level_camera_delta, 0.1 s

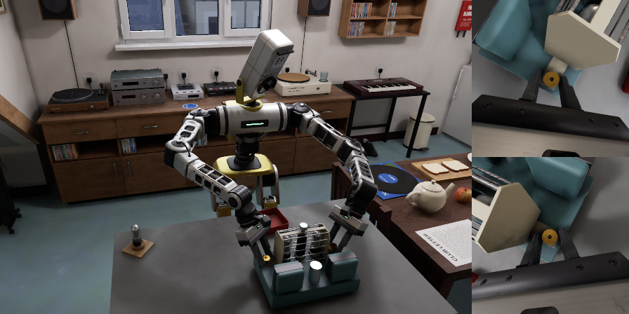R 102 780 808, 39 87 -31, -60 -1 -80, 32. L 332 782 868, -41 87 -27, -55 0 84, 33. Base. Camera 856, 1 47 88, 100 -1 0

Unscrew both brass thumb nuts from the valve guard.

R500500501501516499500 L499499500500516500500 B500500500
